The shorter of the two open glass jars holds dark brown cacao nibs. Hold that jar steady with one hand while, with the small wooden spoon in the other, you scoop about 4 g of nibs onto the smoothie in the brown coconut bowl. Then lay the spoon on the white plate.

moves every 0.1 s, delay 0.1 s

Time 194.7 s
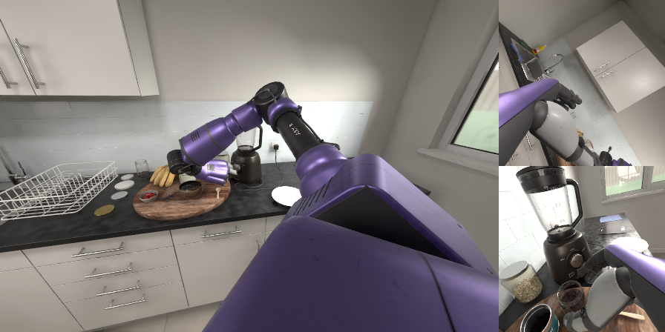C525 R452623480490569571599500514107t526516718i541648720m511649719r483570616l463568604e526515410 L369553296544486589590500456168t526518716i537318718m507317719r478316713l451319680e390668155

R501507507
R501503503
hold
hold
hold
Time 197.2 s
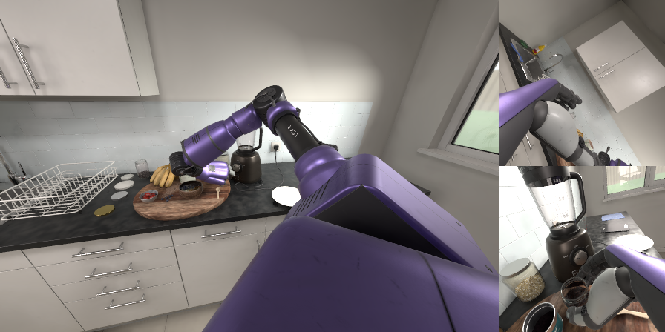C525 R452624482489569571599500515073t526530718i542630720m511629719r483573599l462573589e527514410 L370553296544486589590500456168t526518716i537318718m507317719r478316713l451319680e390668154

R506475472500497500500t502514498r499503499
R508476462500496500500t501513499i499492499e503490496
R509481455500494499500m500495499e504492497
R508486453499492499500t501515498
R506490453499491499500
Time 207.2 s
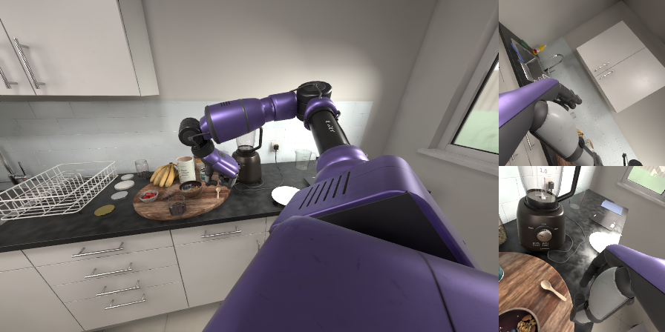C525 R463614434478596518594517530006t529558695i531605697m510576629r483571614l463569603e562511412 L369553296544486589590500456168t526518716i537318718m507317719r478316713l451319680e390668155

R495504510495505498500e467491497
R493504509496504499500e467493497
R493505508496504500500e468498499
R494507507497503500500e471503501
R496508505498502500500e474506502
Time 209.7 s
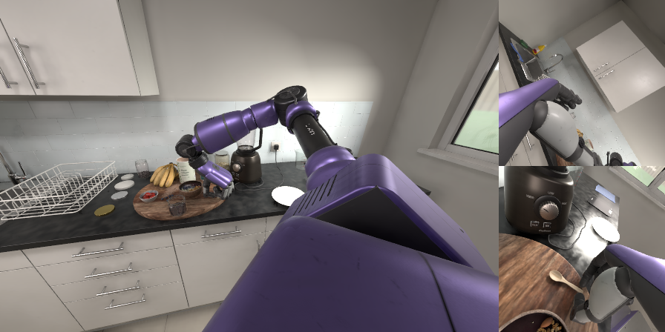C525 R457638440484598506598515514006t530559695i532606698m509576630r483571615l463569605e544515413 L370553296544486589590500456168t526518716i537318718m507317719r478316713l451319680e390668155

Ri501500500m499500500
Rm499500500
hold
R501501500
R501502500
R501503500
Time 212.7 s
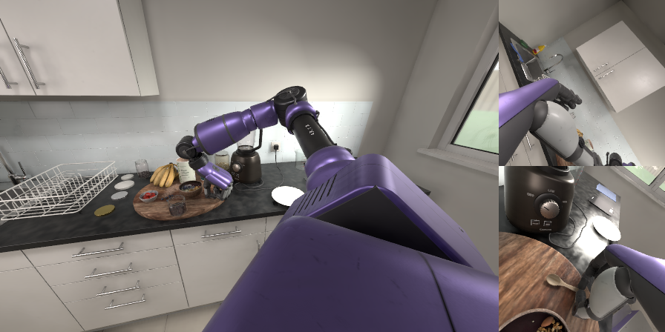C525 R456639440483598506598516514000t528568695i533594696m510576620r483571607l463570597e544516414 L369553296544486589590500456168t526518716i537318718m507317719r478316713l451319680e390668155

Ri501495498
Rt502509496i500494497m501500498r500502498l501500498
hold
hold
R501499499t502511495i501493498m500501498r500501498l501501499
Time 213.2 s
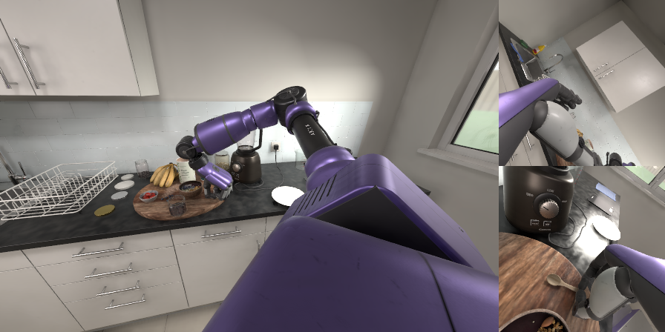C525 R456639440483598507598516513000t528568695i532593695m512577617r483573604l462571594e544516414 L369553296544486589590500456168t526518716i537318718m507317719r478316713l451319680e390668155

R502498499
R502495499t502512494i501492497m500500498r499501498l500501498
R502492499
R501490499t502514493i501491496m500500498r500500498
R501491499
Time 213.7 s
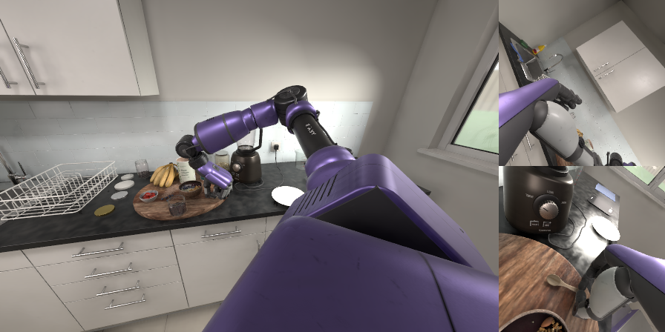C525 R456637440483598506598516513000t528568696i532593696m512577614r482574602l462572592e545514413 L370553296544486589590500456168t526518716i537318718m507317719r478316713l451319680e390668155

Rt503515493i502490496m500501498r500501498l501501499
hold
Rt503516492i502490496m500501498r499501498l500501499
hold
hold
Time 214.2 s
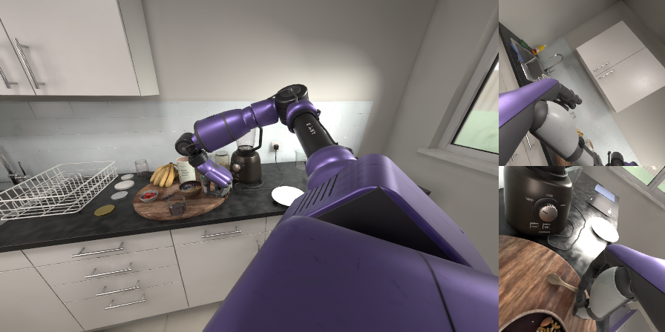C525 R456635440483598506598516513000t528568696i533592695m512579611r482575600l461573590e545514413 L370553296544486589590500456168t526518716i537318718m507317719r478316713l451319680e390668155

hold
Rt503517491m500500499r500501498l501500499 Li501500500m501500500r500511502l500502501
Li503500500m502500500r500556495l503531511
Li504500500m503500500r503604452l509584499
Lm503500500r504589417l512605453
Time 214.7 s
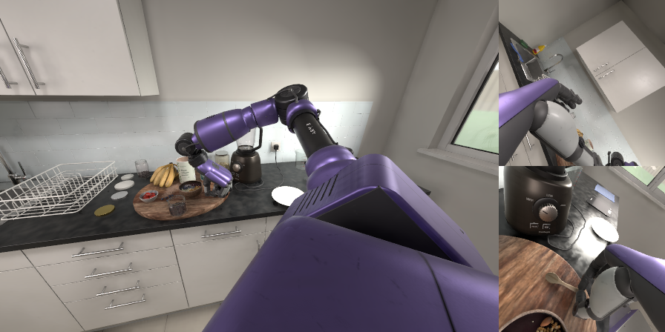C525 R456635440483598506598516513000t528568696i533591695m512579610r482575598l461573589e545514413 L370553296544486589590500455168t526518716i539318718m509317719r478361711l453343689e390668155

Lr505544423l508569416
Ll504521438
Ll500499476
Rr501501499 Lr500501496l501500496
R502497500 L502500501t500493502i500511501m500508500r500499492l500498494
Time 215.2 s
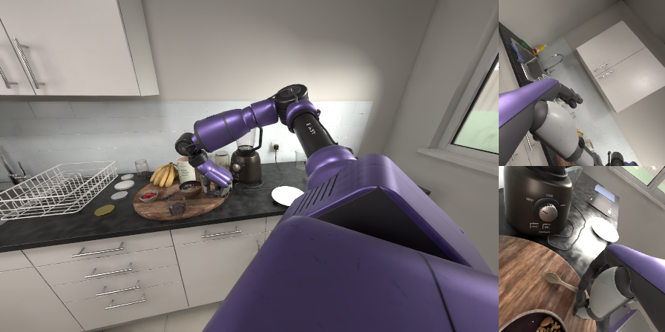C525 R456635440483598506598516513000t528568696i533591695m512579610r482575598l461573589e545514413 L369553296544486589590500456168t526519716i541318718m511317719r483431624l463433611e390668155

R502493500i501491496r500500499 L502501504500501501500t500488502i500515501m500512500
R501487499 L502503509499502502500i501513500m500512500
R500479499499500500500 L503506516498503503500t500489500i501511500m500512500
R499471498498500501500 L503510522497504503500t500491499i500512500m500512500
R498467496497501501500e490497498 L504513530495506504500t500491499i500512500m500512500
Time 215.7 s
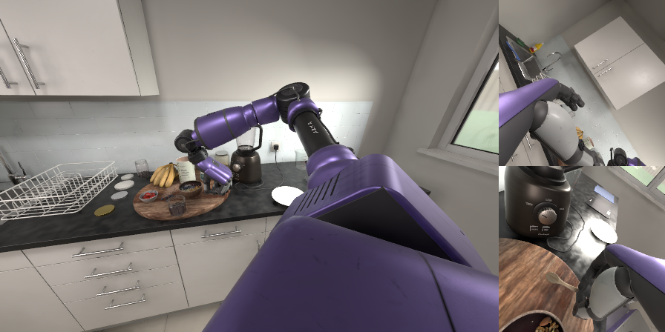C525 R456631440483598506598516513000t527568696i532592695m512579610r483575598l461573589e546512412 L370555301547489588588502453144t527505718i542336719m511332719r483430616l462431605e388666155

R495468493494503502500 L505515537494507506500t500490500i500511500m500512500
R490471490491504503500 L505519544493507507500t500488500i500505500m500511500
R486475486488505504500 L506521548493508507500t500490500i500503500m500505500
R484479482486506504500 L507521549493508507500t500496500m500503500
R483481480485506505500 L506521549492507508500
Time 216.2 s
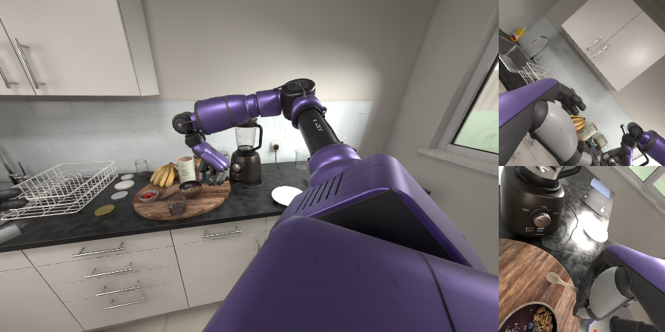C525 R452614434478597494597523505000t527568696i532592695m512579610r483575598l461573589e548509411 L374565322561503579579506439111t527487718i542351719m511350719r483430616l462431605e376657162

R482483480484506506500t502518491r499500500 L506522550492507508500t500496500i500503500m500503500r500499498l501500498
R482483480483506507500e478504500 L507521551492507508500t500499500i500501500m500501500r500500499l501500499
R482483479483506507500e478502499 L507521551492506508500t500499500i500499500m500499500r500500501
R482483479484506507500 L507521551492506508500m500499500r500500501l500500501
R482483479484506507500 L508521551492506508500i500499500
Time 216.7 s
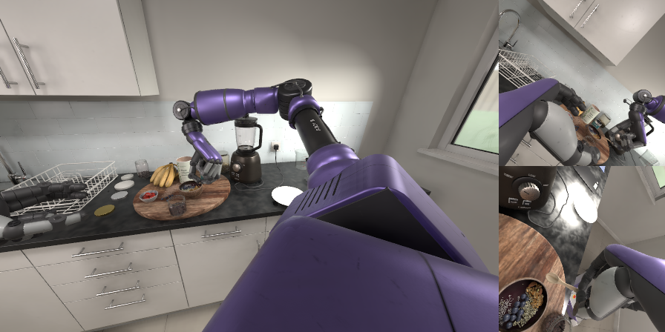C525 R440604421465588469594531483000t527568696i532592696m512579610r482575598l461573589e545510411 L378580351574523563563507423107t527485718i542352719m511352719r483430615l463431604e364638184

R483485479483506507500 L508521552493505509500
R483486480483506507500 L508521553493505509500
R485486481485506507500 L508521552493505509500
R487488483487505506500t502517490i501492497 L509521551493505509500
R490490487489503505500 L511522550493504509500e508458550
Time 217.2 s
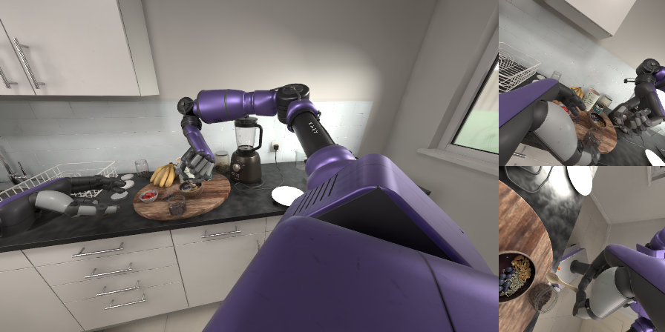C525 R430596410453575453588533465000t527568696i532592696m512579610r482575598l461573589e545513413 L382592375580539546548505412107t527485718i542351719m511352719r483430616l463431604e364624206

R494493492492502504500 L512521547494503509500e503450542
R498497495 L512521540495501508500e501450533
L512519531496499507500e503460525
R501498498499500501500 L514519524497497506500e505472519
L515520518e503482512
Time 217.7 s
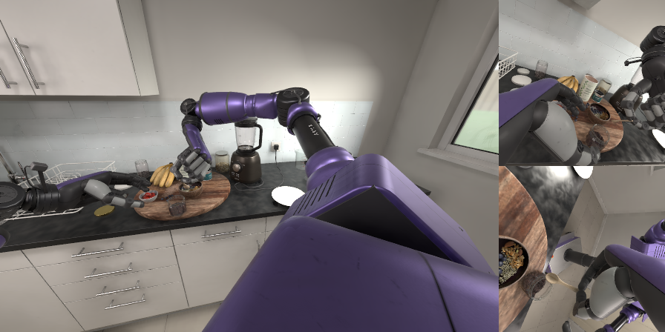C525 R426592406448567448585534458000t527568696i532592696m512579610r482575598l461573589e546516414 L389605399580553528533500406107t527485718i542351719m511352719r483430616l463431604e367596230

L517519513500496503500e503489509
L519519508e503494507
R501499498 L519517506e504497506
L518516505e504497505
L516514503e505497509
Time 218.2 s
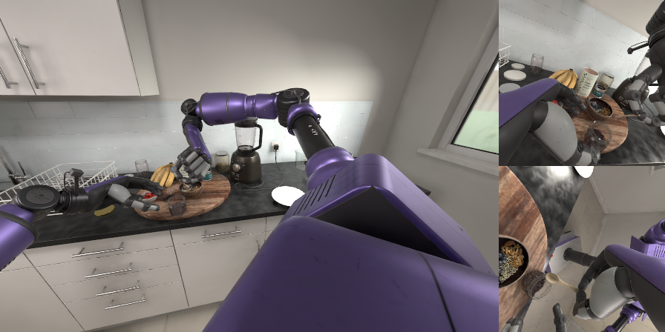C525 R426592406447566447584534458000t527568696i532592696m512579610r482575598l461573589e545516414 L397616406578555529535500406107t527485718i542351719m511352719r483430616l463431604e366592231

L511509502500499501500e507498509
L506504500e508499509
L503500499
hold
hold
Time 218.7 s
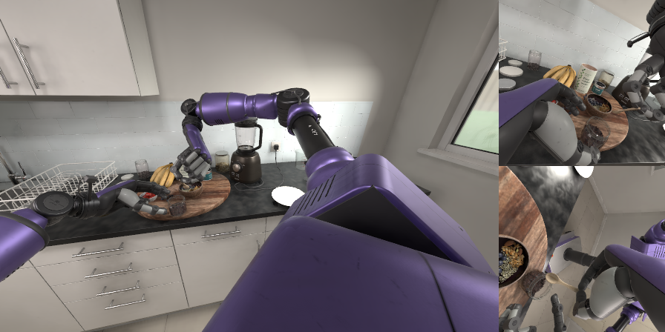C525 R426592406447566447584534458000t527568696i532592696m512579610r482575598l461573589e545516414 L401621407577556530536500407107t527485718i542351719m511352719r483430616l463431604e366591231

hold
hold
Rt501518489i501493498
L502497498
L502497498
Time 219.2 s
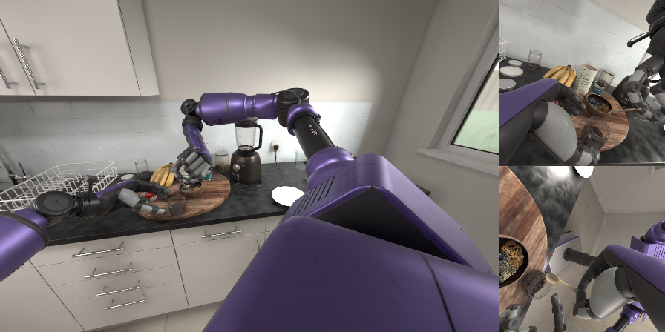C525 R426592406447566447584534458000t527568696i532592696m512579610r482575598l461573589e545516414 L401620407577556530536500407107t527485718i542351719m511352719r483430616l463431604e365590231

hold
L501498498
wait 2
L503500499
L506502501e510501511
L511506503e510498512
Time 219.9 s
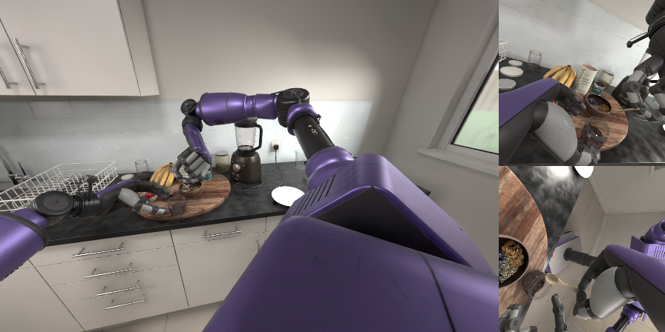C525 R426592406447566447584534458000t527568696i532592696m512579610r482575598l461573589e545517414 L402621407577556530536500407107t527485718i542351719m511352719r483430616l463431604e365590231

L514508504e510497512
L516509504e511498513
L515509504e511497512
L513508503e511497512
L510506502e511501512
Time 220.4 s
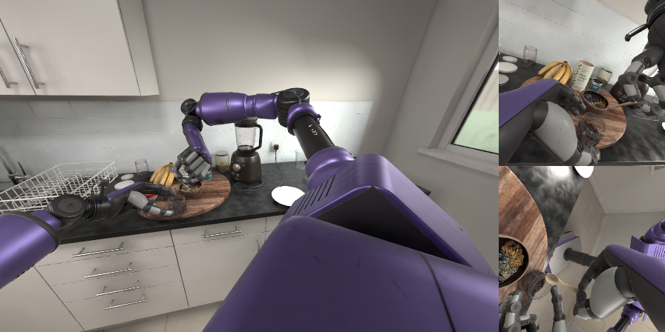C525 R426592406447566447584534458000t527568696i532592696m512579610r482575598l461573589e545516414 L409626410578556530536500407107t527485718i542351719m511352719r483430616l463431604e366586233

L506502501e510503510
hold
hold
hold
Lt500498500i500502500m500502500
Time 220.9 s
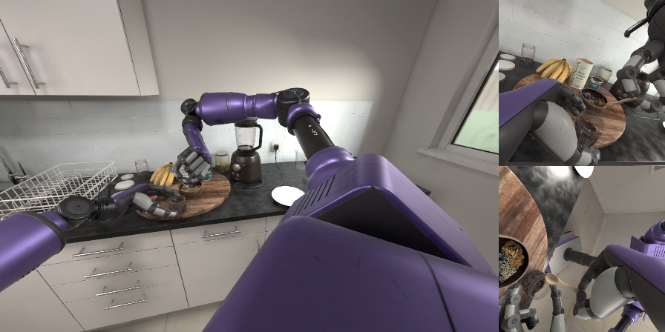C525 R426592406447566447584534458000t527568696i532592696m512579610r482575598l461573589e545516414 L411627410577556530536500407107t527485718i542351719m511352719r483430616l463431604e366584234

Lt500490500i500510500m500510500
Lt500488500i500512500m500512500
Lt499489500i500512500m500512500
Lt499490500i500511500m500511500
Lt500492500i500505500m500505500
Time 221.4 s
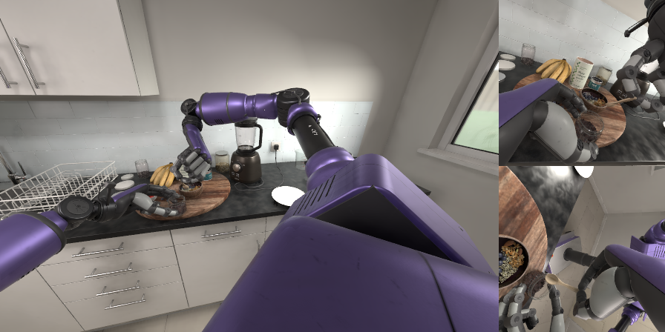C525 R426592406447566447584534458000t527568696i532592696m512579610r482575598l461573589e545516414 L411627410577556530536500407083t527473718i542364720m511364719r483430616l463431604e366584234

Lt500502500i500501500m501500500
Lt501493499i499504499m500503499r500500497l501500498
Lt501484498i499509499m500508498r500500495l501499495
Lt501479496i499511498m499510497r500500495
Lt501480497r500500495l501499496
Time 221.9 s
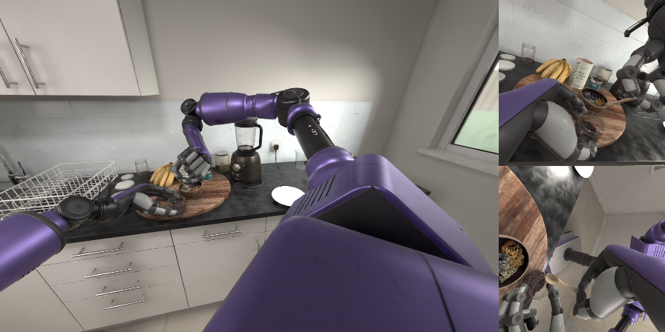C525 R426592406447566447584534458000t527568696i532592696m512579610r482575598l461573589e545516414 L411627410577556530536500407074t526469718i542368719m511370719r483430611l463430600e366584234

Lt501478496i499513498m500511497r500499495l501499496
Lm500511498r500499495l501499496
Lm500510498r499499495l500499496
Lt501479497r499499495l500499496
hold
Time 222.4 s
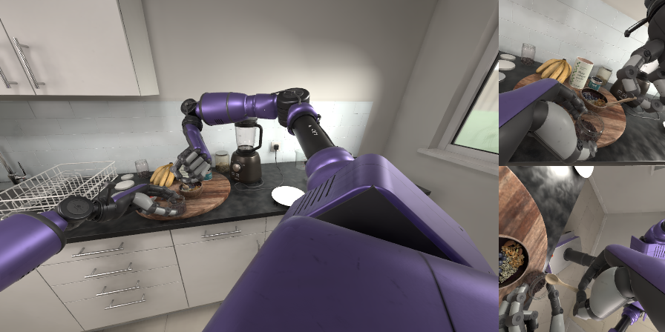C525 R426592406447566447584534458000t527568696i532592696m512579610r482575598l461573589e545516414 L411627410577556530536500407074t526469717i542368719m511370719r483429603l462428593e366584234

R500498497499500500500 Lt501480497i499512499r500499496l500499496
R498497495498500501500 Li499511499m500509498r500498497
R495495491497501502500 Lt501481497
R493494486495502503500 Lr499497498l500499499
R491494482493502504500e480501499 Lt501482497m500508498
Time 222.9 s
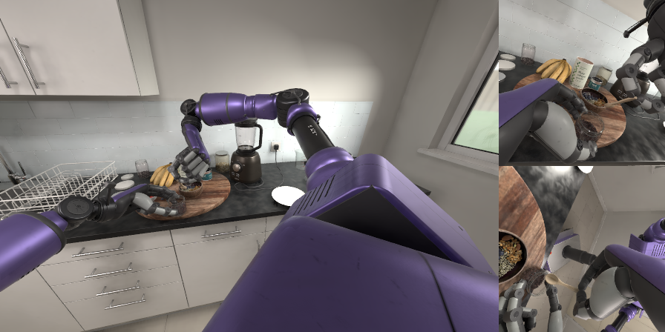C525 R424591403446564445583534456000t527568696i532592696m512579610r482575598l461573589e545517414 L411627410577556530536500407074t526470717i542368720m511370719r483427599l462427590e366584234

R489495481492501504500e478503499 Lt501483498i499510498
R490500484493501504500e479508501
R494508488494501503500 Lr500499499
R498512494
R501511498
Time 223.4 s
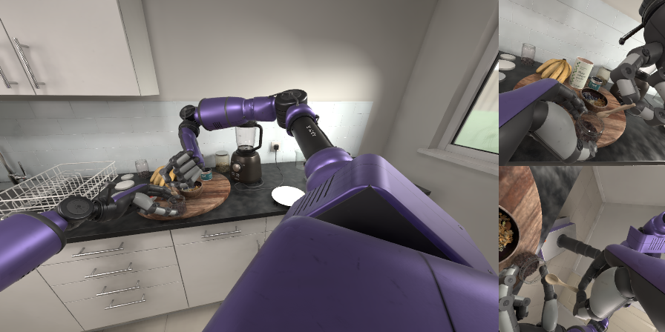C525 R418592395441554440581532450000t527568696i532592696m512579610r482575598l461573589e544518414 L411627410577556530536500407074t526470717i542369719m511371719r483425598l461426589e366584233

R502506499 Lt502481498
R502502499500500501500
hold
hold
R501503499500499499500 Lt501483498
